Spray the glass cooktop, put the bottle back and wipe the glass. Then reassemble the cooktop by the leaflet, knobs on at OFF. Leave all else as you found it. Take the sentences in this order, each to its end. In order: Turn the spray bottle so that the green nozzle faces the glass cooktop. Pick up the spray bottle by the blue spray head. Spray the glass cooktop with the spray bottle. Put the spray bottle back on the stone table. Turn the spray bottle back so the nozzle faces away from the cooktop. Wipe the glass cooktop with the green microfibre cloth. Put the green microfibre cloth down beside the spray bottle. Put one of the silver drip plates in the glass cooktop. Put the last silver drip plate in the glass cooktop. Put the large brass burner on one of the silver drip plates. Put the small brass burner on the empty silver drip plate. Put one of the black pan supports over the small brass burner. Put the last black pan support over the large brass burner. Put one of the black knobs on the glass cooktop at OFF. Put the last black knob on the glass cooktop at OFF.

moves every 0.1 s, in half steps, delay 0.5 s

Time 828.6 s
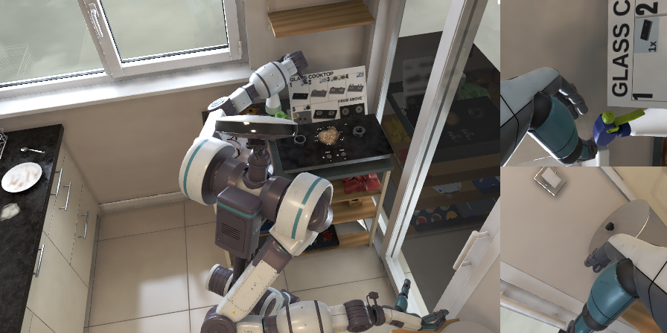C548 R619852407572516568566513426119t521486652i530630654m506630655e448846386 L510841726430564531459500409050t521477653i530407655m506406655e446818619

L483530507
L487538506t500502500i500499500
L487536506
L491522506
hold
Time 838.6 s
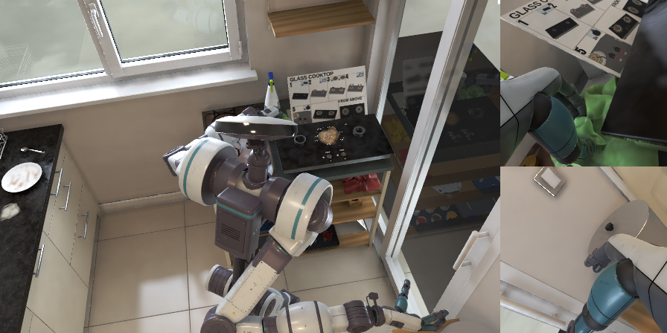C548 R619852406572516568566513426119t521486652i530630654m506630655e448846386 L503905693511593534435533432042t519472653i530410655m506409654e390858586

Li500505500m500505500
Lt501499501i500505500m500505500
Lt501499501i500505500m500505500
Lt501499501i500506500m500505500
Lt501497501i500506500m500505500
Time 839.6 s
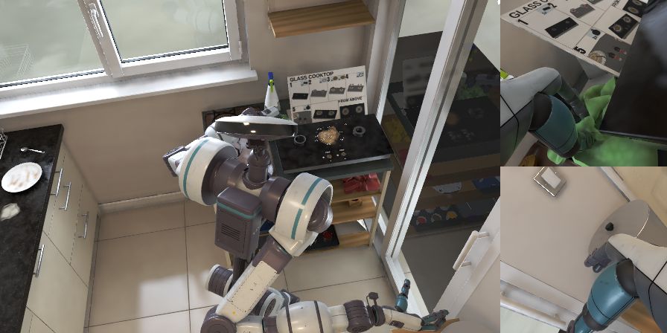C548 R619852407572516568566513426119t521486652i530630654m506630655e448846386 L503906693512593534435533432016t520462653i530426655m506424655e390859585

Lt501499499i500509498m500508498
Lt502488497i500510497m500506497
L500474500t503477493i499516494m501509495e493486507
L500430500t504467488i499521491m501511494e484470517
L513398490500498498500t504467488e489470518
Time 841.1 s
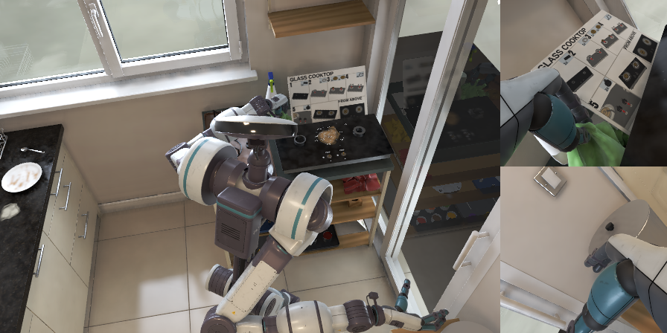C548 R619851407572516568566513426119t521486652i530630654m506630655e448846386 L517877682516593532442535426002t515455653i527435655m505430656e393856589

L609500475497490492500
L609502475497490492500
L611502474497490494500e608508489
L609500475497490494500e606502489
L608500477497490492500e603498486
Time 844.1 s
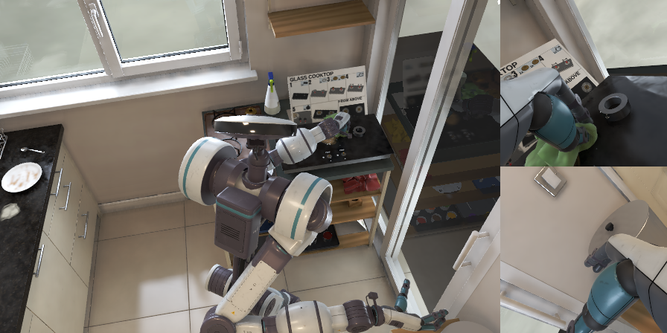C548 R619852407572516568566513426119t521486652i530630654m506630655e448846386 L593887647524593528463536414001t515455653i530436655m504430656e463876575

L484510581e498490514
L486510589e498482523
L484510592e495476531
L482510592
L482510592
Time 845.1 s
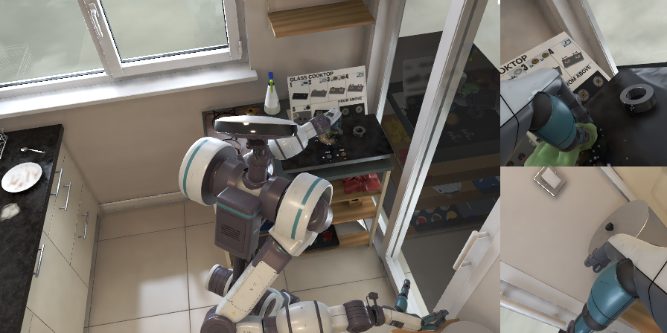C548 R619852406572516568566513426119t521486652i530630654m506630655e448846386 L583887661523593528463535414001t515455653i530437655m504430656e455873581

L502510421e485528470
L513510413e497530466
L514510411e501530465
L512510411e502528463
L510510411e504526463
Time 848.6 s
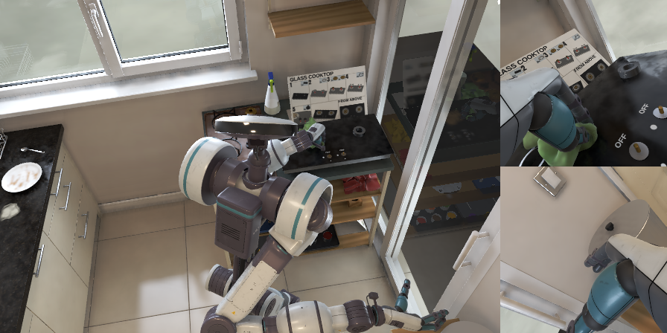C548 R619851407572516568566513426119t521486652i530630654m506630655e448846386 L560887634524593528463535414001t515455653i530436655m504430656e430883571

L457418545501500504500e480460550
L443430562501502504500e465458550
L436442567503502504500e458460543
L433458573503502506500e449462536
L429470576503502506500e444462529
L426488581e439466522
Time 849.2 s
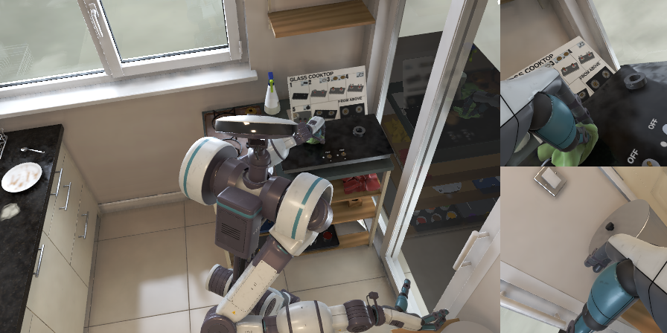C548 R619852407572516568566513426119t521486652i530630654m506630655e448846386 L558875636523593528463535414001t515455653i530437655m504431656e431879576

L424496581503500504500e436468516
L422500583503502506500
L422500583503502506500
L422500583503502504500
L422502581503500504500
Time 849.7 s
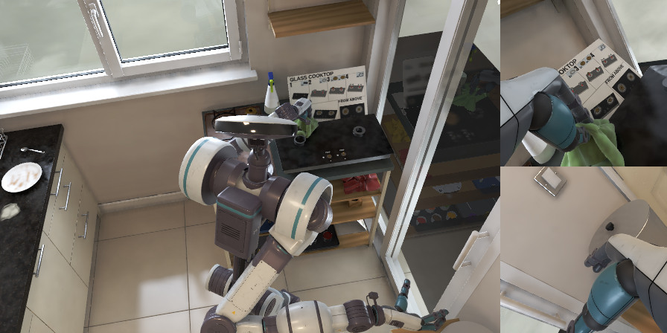C548 R619851407572516568567513426119t521486652i530630654m506630655e448846386 L541861654519593530460535416001t515455653i530437655m504431656e419869586

L425500579505500505500t510461483e449464510
L432502571
L459500545502502502500
L484500515
hold
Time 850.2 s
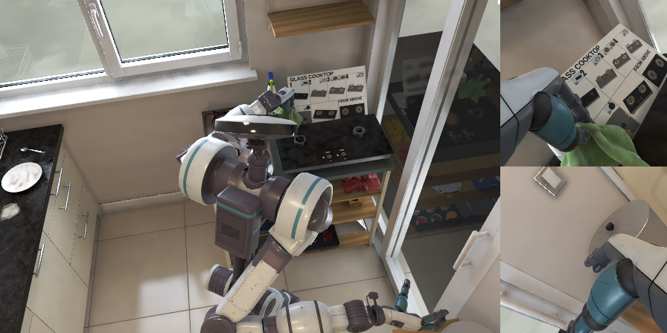C548 R619852407572516568567513426119t521486652i530630654m506630655e448846386 L519860678515594532457535417001t516455653i530436655m504431656e401859590

hold
hold
hold
L500502500
hold
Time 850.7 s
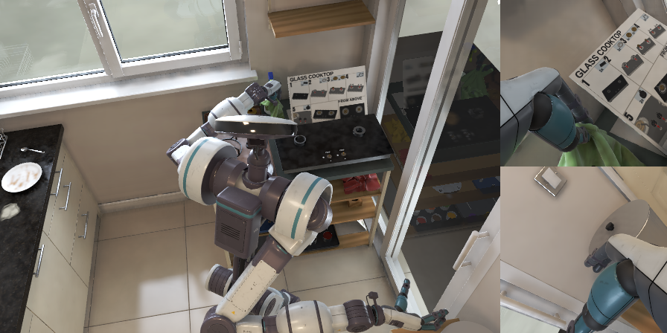C548 R619851407572516568566512426119t521486652i530630654m506630655e448846386 L507860690514593533455536418001t516455653i530436655m504431656e395854592

L500502500
hold
hold
hold
hold
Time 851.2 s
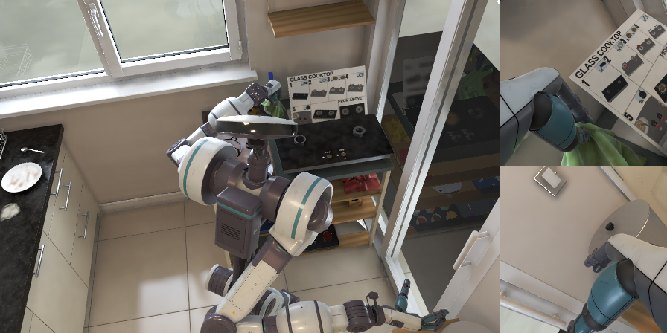C548 R619851407572516568566512426119t521486652i530630654m506630655e448846386 L508860690513593534455536418001t516455653i530436655m504431656e395854592

hold
hold
hold
hold
hold
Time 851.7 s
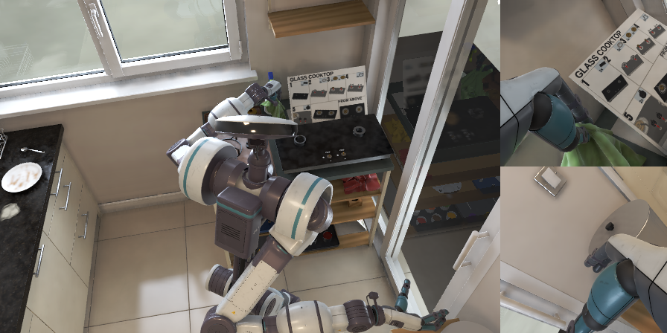C548 R619852407572516568566513426119t521486652i530630654m506630655e448846386 L508860690513593534455536418001t516455653i530436655m504431656e395854592

hold
hold
hold
hold
hold
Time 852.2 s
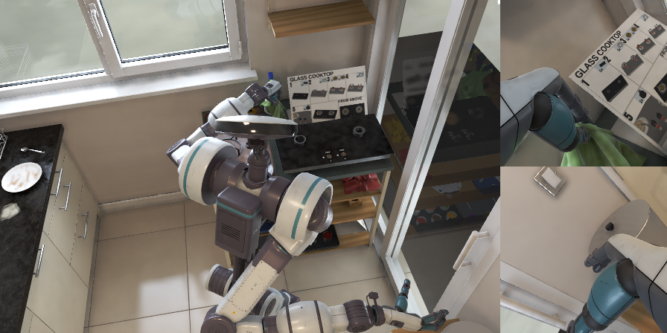C548 R619852407572516568566513426119t521486652i530630654m506630655e448846386 L508860690513593534455536418001t516455653i530436655m504431656e395854592

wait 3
L498504525
L495512545
L496538539
L497566517
L496582501
L495582497
L495580493
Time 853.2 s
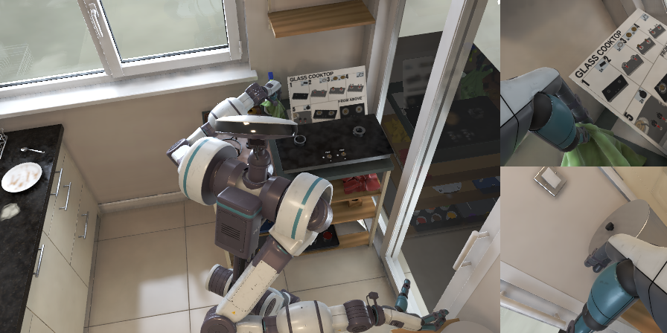C548 R619852407572516568566513426119t521486652i530630654m506630655e448846386 L507861691513593534455536418001t516455653i530436655m504431656e395854592

L495576493e494522477
L496568490e497520478
L497564492e501520480
L499560492e503522481
L499552494e503518483
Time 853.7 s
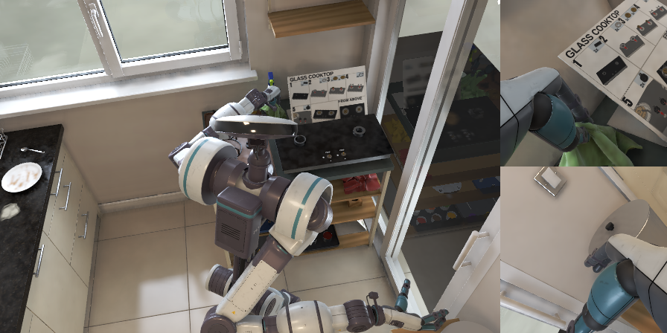C548 R619852407572516568566513426119t521486652i530630654m506630655e448846386 L506876696513593533455536418001t516455653i530436655m504431656e397858589

L499534496e502512489
Le501504496
L500502498
hold
hold
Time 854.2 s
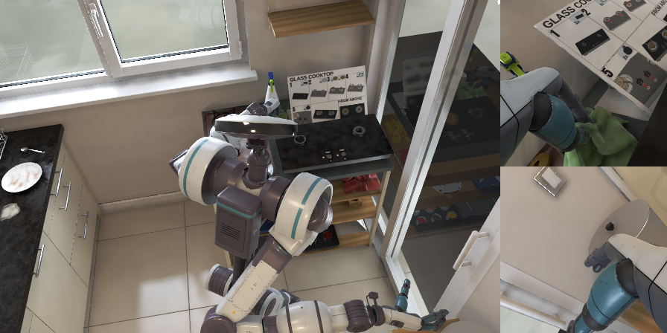C548 R619852407572517568566512426119t521486652i530630654m506630655e448846386 L506896694513593534455536418001t516455653i530436655m504431656e397865582

hold
hold
hold
hold
hold
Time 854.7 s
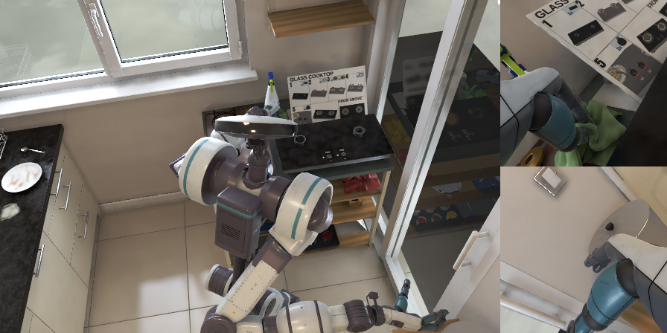C548 R619852407572516568566513426119t521486652i530630654m506630655e448846386 L505899694513593534455536418001t516455653i530436655m504431656e397866582

Lt509470488i499518492m502510494
Lt507496497i500491500m501492498
Lt505522501i499474501m501477500
Lt503529501i495466500m501474499
Lt502529501i496471498m501478499
Lt500512500i498487499m501490499
Lt500502500i499497500m500498500
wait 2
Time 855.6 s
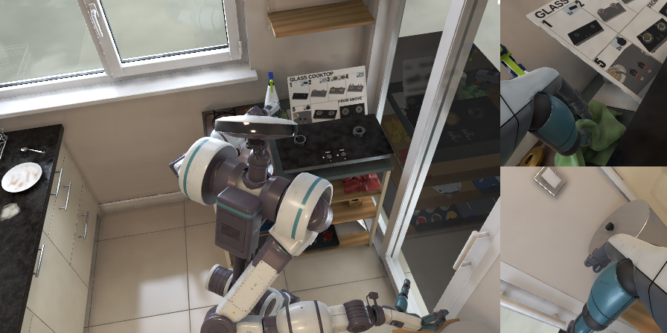C548 R619852407572516568566513426119t521486652i530630654m506630655e448846386 L505899694513593534455536418039t521471654i532414656m505410655e397866582

Li500501500m500501500
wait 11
L500498502
hold
hold
hold
L500454500
L495414495t500502500i500498500m500498500
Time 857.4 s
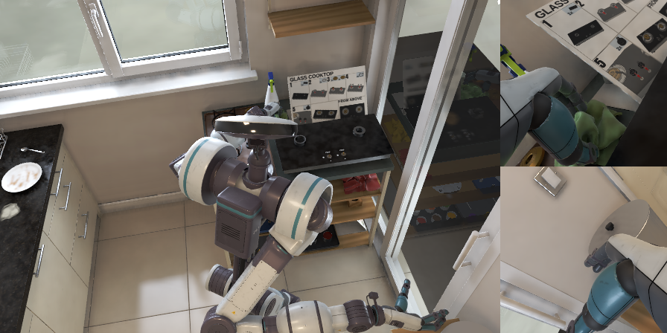C548 R619852407572516568566513426119t521486652i530630654m506630655e448846386 L505899694513593534455536418060t521482654i530402655m506402655e397866582

L478414475t500505500i500495500m500495500
L458456450496502501500t500508500i500492500m500492500e436472490
L448484429489506496500t500510500i500490500m500490500
L450492417484510488500t500511500i500489500m500489500
L457502408477512481500t500511500i500489500m500489500
L463500407472514476500t500511500i500489500m500489500
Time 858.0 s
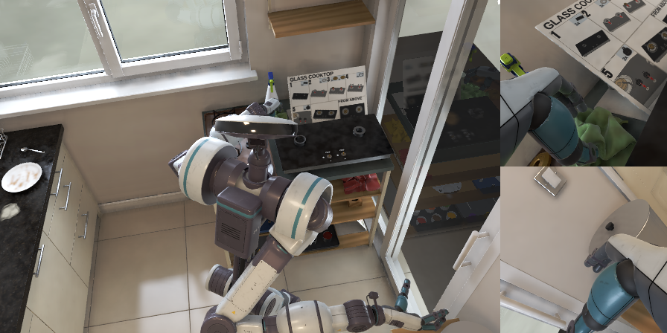C548 R619851407572516568566512426119t521486652i530630654m506630655e448846386 L505887693514593534455537418062t521483654i530401655m506401655e393862584

L465500406472516474500t500511500i500490500m500489500
L465504406472516474500t500511499i500492500m500489500
L465504406472516474500t500509498i500493499m500491500e412426469
L467504408470516476500i500495499
L470508410472516476500
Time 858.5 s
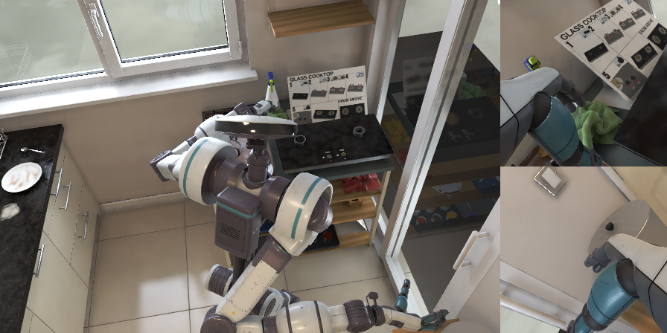C548 R619852407572516568567513426119t521486652i530630654m506630655e448846386 L493883672524595521453531418095t521499654i530384655m506384655e370854575

L474512411472514476500
L476518413472514476500
L481520416472514476500
L483526418474514478500e474478474
L485530417474514478500e483536446
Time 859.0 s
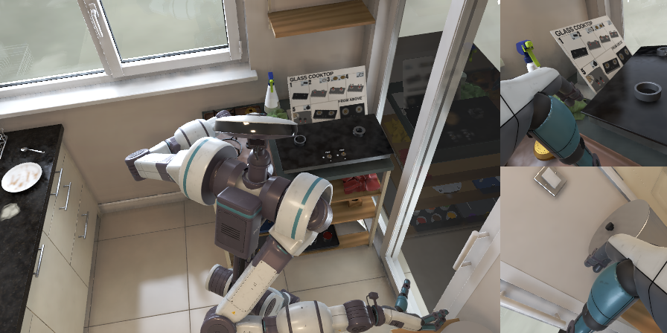C548 R619851407572516568567513426119t521486652i530630654m506630655e448846386 L486884647545589494447522418119t521513652i530371654m506370655e348836566

L487532415474514478500e494578422
L487528419477514479500
L492518447483510484500
hold
hold
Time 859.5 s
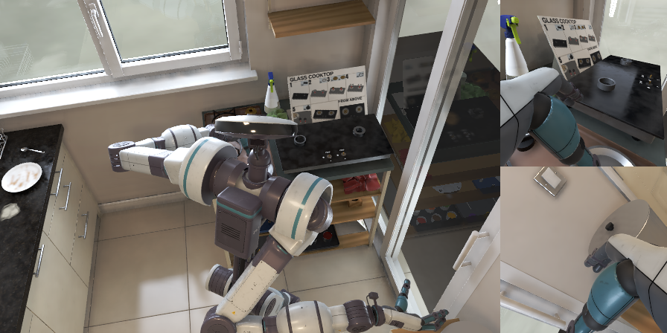C548 R619852407572517568567513426119t521486652i530630654m506630655e448846386 L482888623560574470441516421119t521514652i530372654m506370655e339826559

hold
hold
hold
Lt500501500i500497499
Lt501507497i500489495m500495497
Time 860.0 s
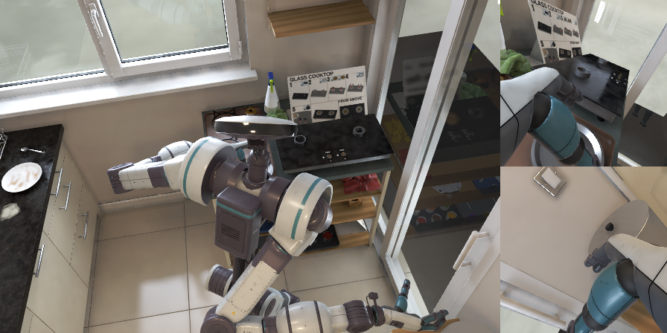C548 R619852407572516568567513426119t521486652i530630654m506630655e448846386 L480892609565561456436513424119t521514652i530372654m506370655e339839547

Lt501518490i500478487m500486491
Lt502525484i500474481m500477483
Lt503522483i500479481m500477481
Lt499513488m500485487
Lt499505493m500492493
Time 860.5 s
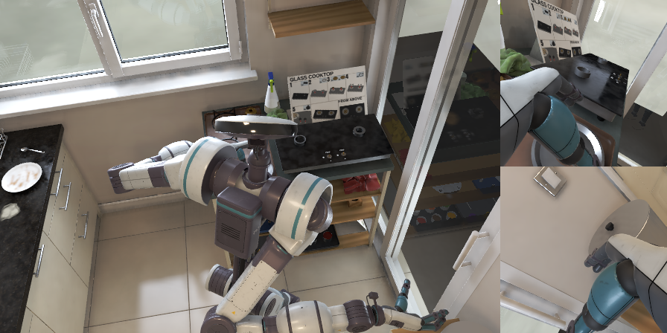C548 R619852407572516568566513426119t521486652i530630654m506630655e448846386 L480892609565561455436512424119t521514652i530372654m506370655e339839547

Lt498502497
hold
Lt499496503i500504504m500504504
Lt500493507i500508507m500507507
Lt500490510i500508507m500510509
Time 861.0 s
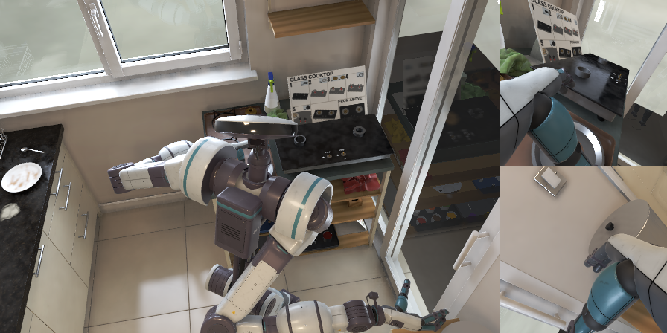C548 R619852407572516568566513426119t521486652i530630654m506630655e448846386 L480892609565561455436512424119t523544632i530341632m506342633e339839547

Lt500492507i500506505m500505505
Li500505504m500505504
hold
Lt500499501
Lt500501499
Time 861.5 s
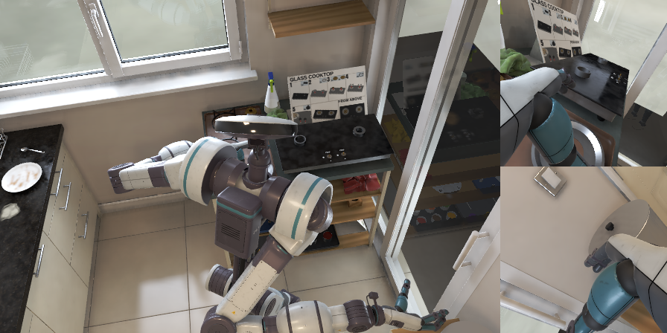C548 R619852407572516568566513426119t521486652i530630654m506630655e448846386 L480892609565561455436512424119t522538637i530347637m506347638e339839547

Lt500500499i500502501m500501501
Lt500501499i501500500m500500501
Li500499500m501500500
Lt500499501i500501501m500501500
L502516500t501501500i500499500m500500499
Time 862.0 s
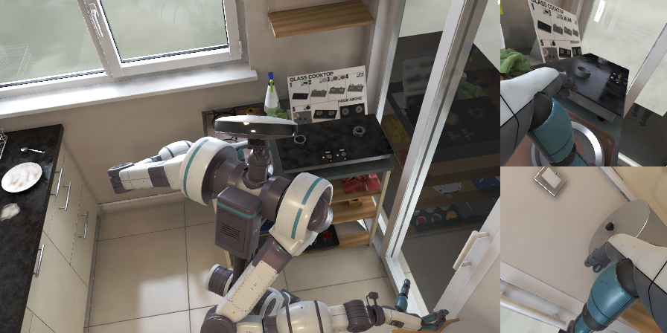C548 R619852407572516568566513426119t521486652i530630654m506630655e448846386 L480892609565561455436512424119t522534640i529352641m506352642e339839547

L507548503t501500500i500499500
L507566505i500499500m500499500
L505558505
L503544504e515524496
L502536500e510516498
L500526500e508512497
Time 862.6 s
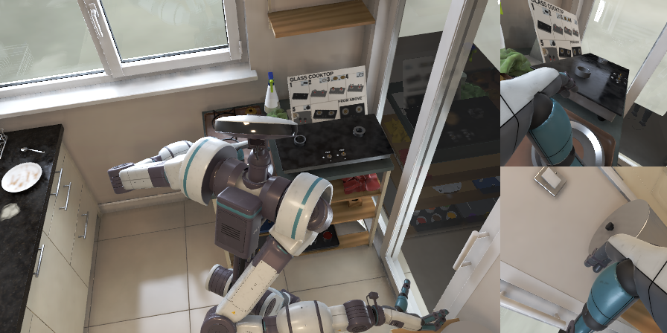C548 R619852407572516568566513426119t521486652i530630654m506630655e448846386 L480893609565561455436512424119t521533641i530353642m506352643e340840547

Le503508495
L500504500
Lt497499500
Lt497496502i500505504m500504503
Lt497493504i500509506m500507505
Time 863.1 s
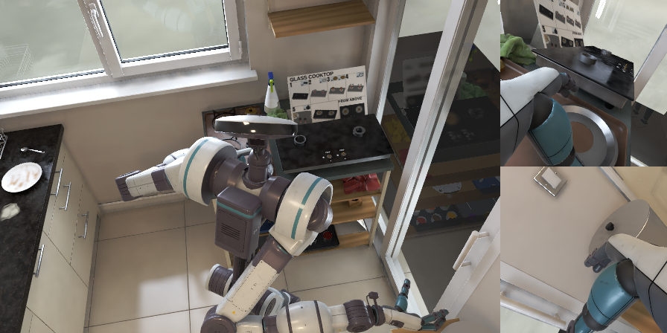C548 R619852407572517568566512426119t521486652i530630654m506630655e448846386 L481908610565561455436512424119t522533641i530352642m506351643e346851544

Lt498489506i500511507m500510507
Lt497488507i500511507m500510507
Li500511506m500511506
Lt496493504i500507503m499507503
Lt495496502m499503500
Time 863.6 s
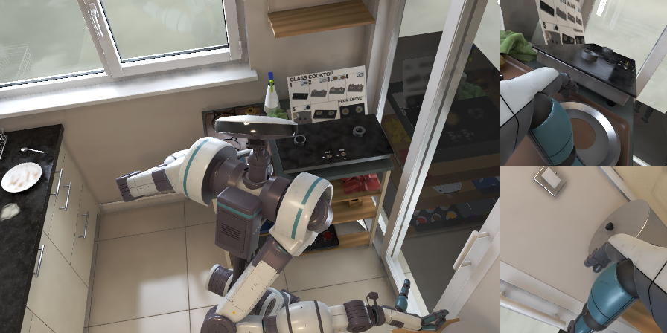C548 R619852407572516568566513426119t521486652i530630654m506630655e448846386 L481908610565561454436511424119t524532641i530354644m506354644e346850545

Lt494499498i500502501
L502504498t494496499i500504501m499504500
L502496498
L500488498t495494502i500504501m499506502
L500480500i500503501m500506502
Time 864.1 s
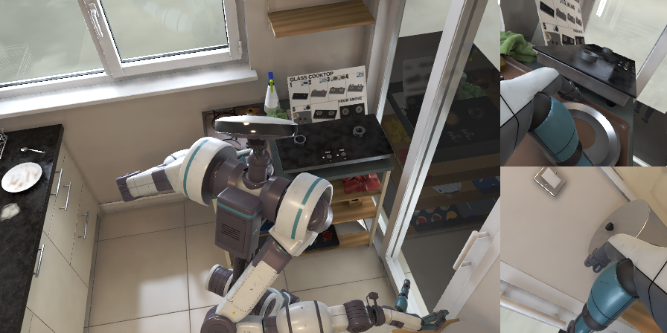C548 R619852407572516568566513426119t521486652i530630654m506630655e448846386 L481908611565561455436512424119t527525647i530370653m507363652e346850545

L500468502t500495502m500507503
L500450502t501496502m500508503
L500450500
L500470498
hold
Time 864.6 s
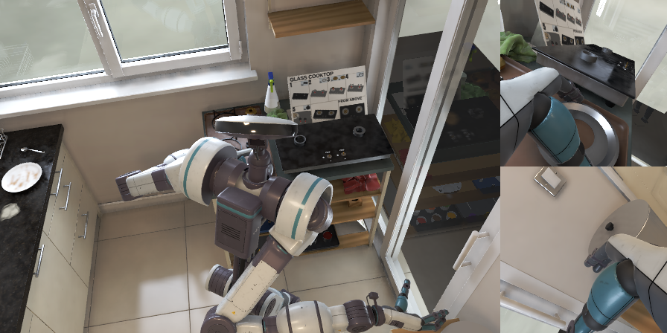C548 R619852407572516568566513426119t521486652i530630654m506630655e448846386 L481906610565561455436512424119t522523646i529375655m506363651e345849545

hold
hold
L520462509
L541424518500502498500
L552408524e510462563
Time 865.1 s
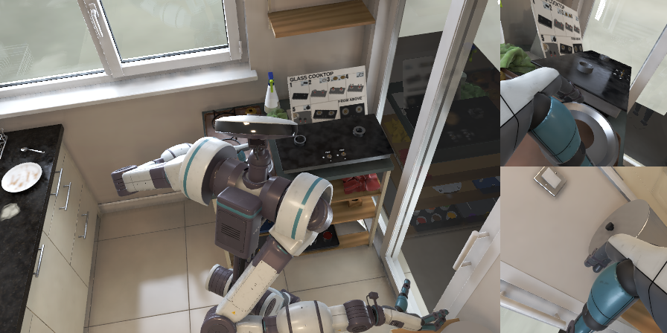C548 R619852407572516568566513426119t521486652i530630654m506630655e448846386 L481897610565561455436512424119t524522647i529377655m505363653e342843547

L554418522499502496500e515470558
L561428525501502496500e527490556
L567444528501502496500e543514554
L578466532499502496500
L589478539499502496500
